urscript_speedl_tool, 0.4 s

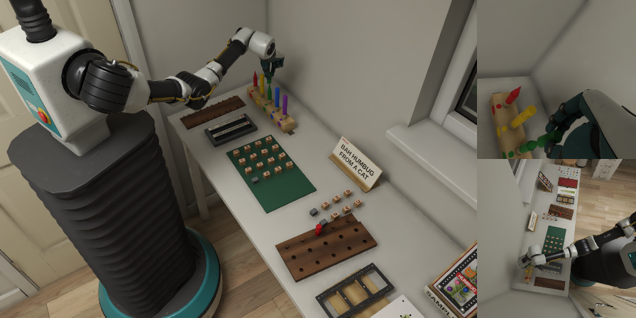R 59 901 1259, 2 100 0, 35 -1 94, 9, tips 15 33 124, 24 56 125, 6 57 125, -11 43 56, -22 42 51. Base. Camera 1850, -5 74 67, 100 7 0

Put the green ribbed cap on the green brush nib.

speedl(in_tool([0.001, 0.001, 0.032, 0.01, -0.02, 0.00]), a=5)
rq_move(255)
set_thumb([0.000, 0.000, 0.000])
set_index([0.000, 0.000, 0.000])
set_middle([0.000, 0.000, 0.000])
set_ring([0.000, 0.000, 0.000])
set_little([0.000, 0.000, 0.000])
set_base([0.000, 0.000, 0.000])
